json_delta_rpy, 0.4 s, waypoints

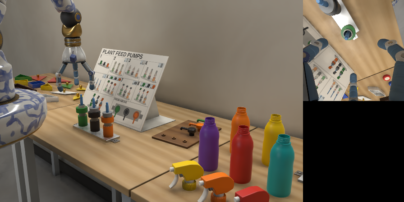R 414 124 160, 0 -1 -100, -46 89 -1, 110, tips 0 -65 147, 54 31 147, -53 30 146. Base. Camera -228 -953 435, 67 69 -27, 72 -70 -1

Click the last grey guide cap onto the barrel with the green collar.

{"arm": {"position": {"x": 3.2, "y": 104.2, "z": -14.8}, "rotation": {"roll": 0.4, "pitch": 0.2, "yaw": -5.1}, "grip": 0.55, "thumb": {"thumb_x": 0.0, "thumb_y": 11.8, "thumb_z": 0.0}, "index": {"index_x": -16.3, "index_y": -9.7, "index_z": 0.0}, "middle": {"middle_x": 17.8, "middle_y": -9.7, "middle_z": 0.0}}, "base": {"forward": 0.2, "left": 0.0, "turn_left": 0.0}}
